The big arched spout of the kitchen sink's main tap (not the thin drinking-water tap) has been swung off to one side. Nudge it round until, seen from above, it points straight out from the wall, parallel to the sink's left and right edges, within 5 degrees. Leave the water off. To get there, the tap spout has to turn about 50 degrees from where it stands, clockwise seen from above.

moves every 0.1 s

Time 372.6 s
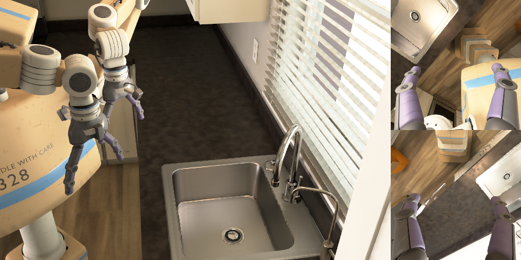C533 R440643424500600500560500580126t500426646i500574647e375570409 L446649479500600500440500420126t500575646i500426647e452572540

R498499500 L498499500
L505500501500498499500
L516501503499495497500
L528502505499492495500
L539503507499490493500
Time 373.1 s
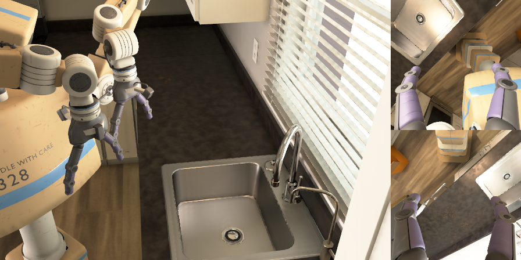C533 R440643424500600500560500580126t500426646i500574647e375570409 L454650481504600499447501415126t500575646i500426647e452573541

L547504508499488491500e514507499
L551505509498486490500e518509499
L555505510498485489500e517509499
L554505510499486489500e509504498
L553506510499486489500e509504496
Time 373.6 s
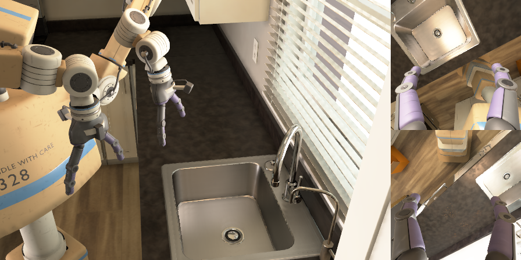C533 R440643424500600500560500580126t500426646i500574647e375570409 L482653486519598499469505405126t500575646i500426647e459577541

L552506510499486489500
L553506510498485489500
L555507510498485489500
L554507510498485489500
L554508510499486489500
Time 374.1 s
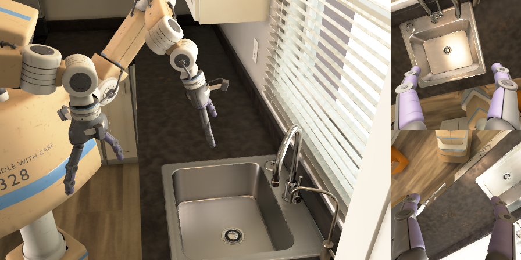C533 R440643424500600500560500580126t500426646i500574647e375570409 L511657491534594503495505400126t500575646i500426647e466580538

L553509509499486489500
L554510509498486489500
L552511509498486489500
L554513510498485489500e522516485
L552515509498485489500e524520485
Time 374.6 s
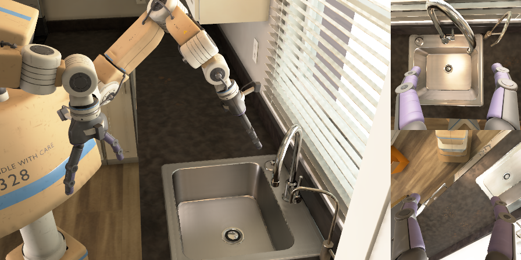C533 R440643424500600500560500580126t500426646i500574647e374570409 L539664496547587511521501402126t500575646i500426647e475586531

L552518510498485489500
L546520509498488491500
L539521508499492493500
L529519506499496495500
L519516504
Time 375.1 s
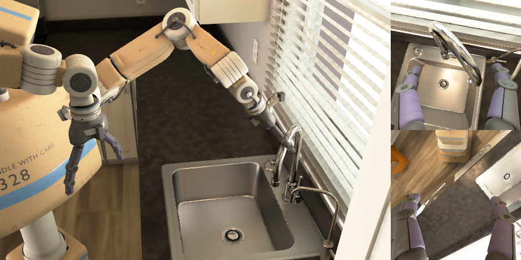C533 R440643424500600500560500580126t500426646i500574647e374570409 L560674501554582518536497407126t500575646i500426647e485595523

L509509502
L503503501
hold
hold
hold
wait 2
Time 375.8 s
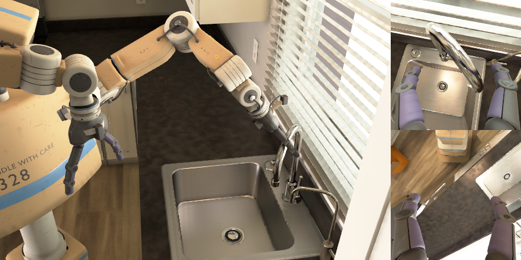C533 R440643424499600500560500580126t500426646i500574647e374570409 L562677501555582517536496407126t500575646i500426647e486597523

L496497499
L496496499
hold
hold
hold
L495501505
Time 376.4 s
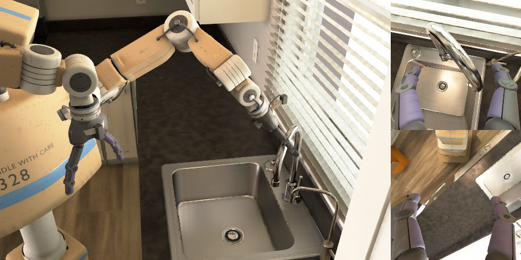C533 R440643424499600500560500580126t500426646i500574647e374570409 L561676501555582517536496407126t500575646i500426647e486597523

L491504511
L485504515
L480502516
L476501517
L474501519501500501500
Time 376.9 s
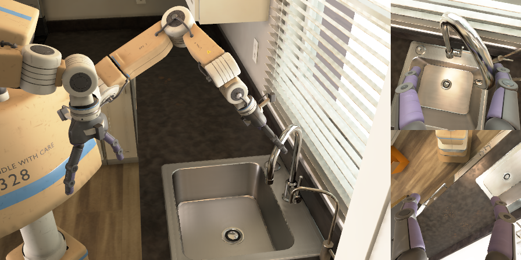C533 R440643424499600500560500580126t500426646i500574647e374570409 L553678509555582517535496407126t500576645i500426647e483597532

L475500521e492505526
L478500522501501501500t500498501
L480500524
L481500525
L483500526501500500500t500497501e487505524
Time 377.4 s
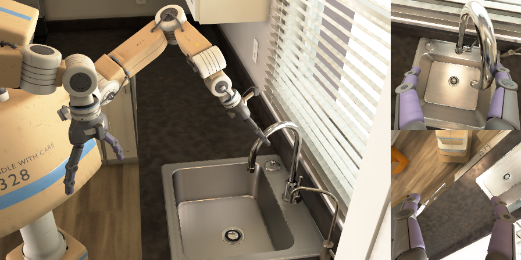C533 R440643424499600500560500580126t500426646i500574647e374570409 L543679521555582517534496406126t500576646i500426647e478600548

L485500527e486504522
L488499524
L490499521e489505515
L494499515501500501500e492500508
L496499510e495497503
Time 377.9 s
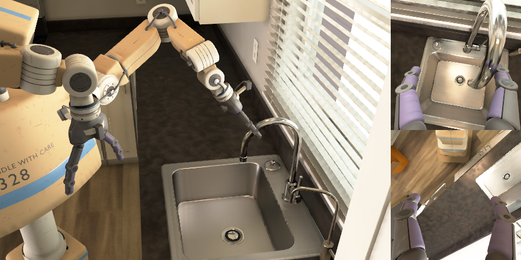C533 R440643424499600500560500580126t500426646i500574647e375570409 L539680531554582517534497406126t500574646i500426647e471602558

L497499505501500500500
hold
L498498500
hold
L498497499
L495492494
L491485487
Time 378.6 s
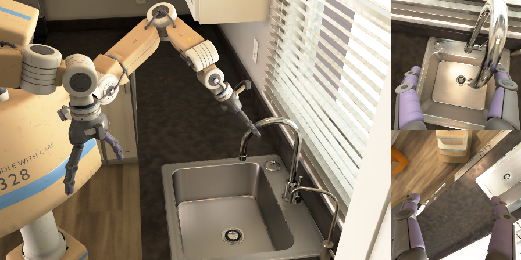C533 R440643424499600500560500580126t500426646i500574647e374570409 L538679531554582518534498406126t500573646i500426647e470601558

L484474482t500501500
L478466481e487466484
L474461483e480464485
L473460485
L473459487
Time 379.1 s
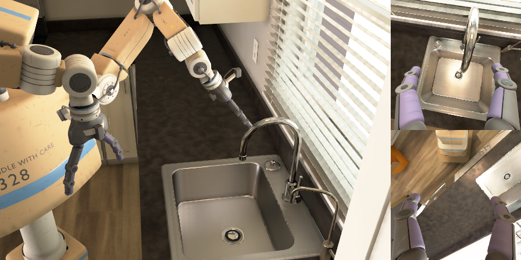C533 R440643424499600500560500580126t500426646i500574647e374570409 L528663523555582518534498406126t500574646i500426647e462586551

L474460489
L477466492
R498499499 L483476495
L490486497
hold
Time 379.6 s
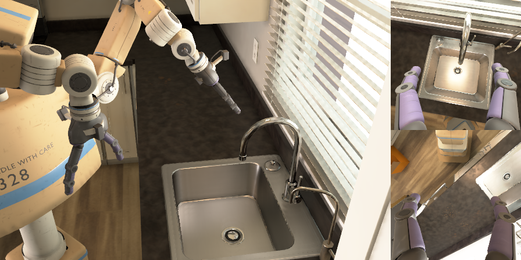C533 R440643424499600500560500580126t500426646i500574647e375570409 L519649519555582518534498406126t500575646i500426647e453578550

L498498499
L498498500
hold
hold
hold
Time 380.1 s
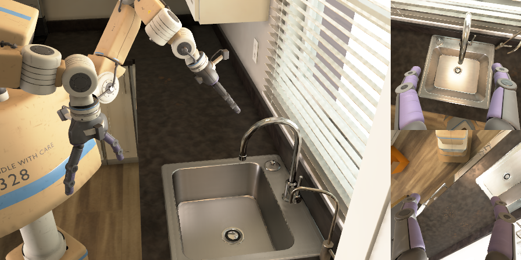C533 R440643424499600500560500580126t500426646i500574647e375570409 L519649519554582518534498406126t500575646i500426647e453578550

hold
hold
hold
hold
hold
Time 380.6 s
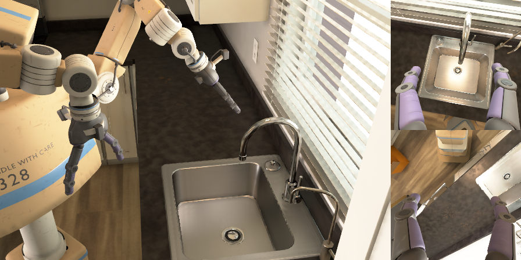C533 R440643424499600500560500580126t500426646i500574647e375570409 L519649519554582518534498406126t500575646i500426647e453578550

hold
hold
hold
hold
hold
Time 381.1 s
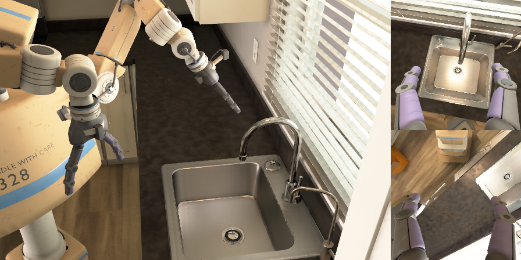C533 R440643424499600500560500580126t500426646i500574647e375570409 L519649519554582518534498406126t500575646i500426647e453578550

done
